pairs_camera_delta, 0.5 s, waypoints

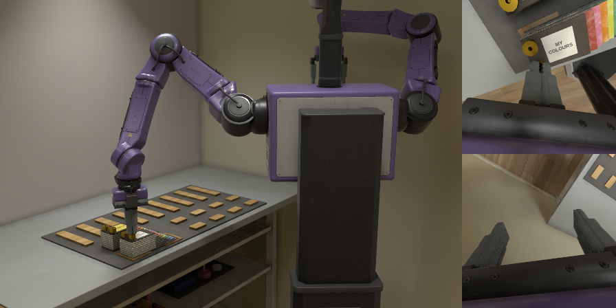R 339 -252 1930, 1 97 24, -100 1 0, 94. L -286 215 1590, 1 97 24, 95 -8 30, 4. Base. Camera 678, -1 -97 -24

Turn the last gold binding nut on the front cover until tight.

R: position x=+0 y=-1 z=+1 | L: position x=+0 y=+6 z=+1 rotation rx=+0.1 ry=+11.7 rz=+2.9 grip=+3 | base forward=+0 left=+0 turn_left=+0.0
